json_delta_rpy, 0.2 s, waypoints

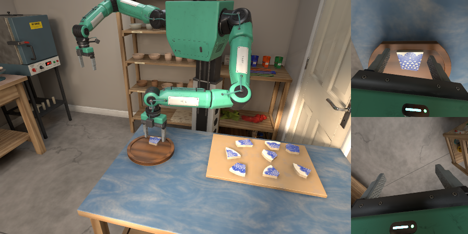R 421 -573 240, 0 0 -100, 0 100 0, 110. L 564 68 33, 0 0 -100, -18 98 0, 83. Base. Camera 1214 635 611, -72 -50 -48, -56 83 -1

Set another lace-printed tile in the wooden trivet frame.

{"right": {"rotation": {"roll": -0.1, "pitch": -0.1, "yaw": 0.0}}, "left": {"position": {"x": -0.6, "y": 2.2, "z": 12.1}, "rotation": {"roll": 0.1, "pitch": 0.1, "yaw": -0.5}}, "base": {"forward": 0.0, "left": -0.1, "turn_left": 0.0}}
